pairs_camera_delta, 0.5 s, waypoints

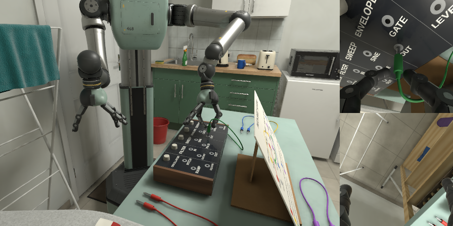R -272 47 774, -2 93 36, 96 -8 27, 126, tips 0 -76 145, 23 103 129, 0 74 147, -23 103 129. L 166 47 880, 3 100 -9, 99 -2 15, 17, tips 0 19 145, 23 -100 131, 0 -16 147, -23 -100 131. Base. Camera 1281, 1 -93 -36

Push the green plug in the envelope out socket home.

R: position x=+0 y=+0 z=+0 thumb thumb_x=+0 thumb_y=+0 thumb_z=+0 index index_x=+0 index_y=-1 index_z=+0 ring ring_x=+0 ring_y=-1 ring_z=+0 | L: position x=+2 y=+0 z=+0 grip=-17 thumb thumb_x=+0 thumb_y=-9 thumb_z=+0 index index_x=+0 index_y=-3 index_z=-3 middle middle_x=+0 middle_y=+7 middle_z=+0 ring ring_x=+0 ring_y=-3 ring_z=-2
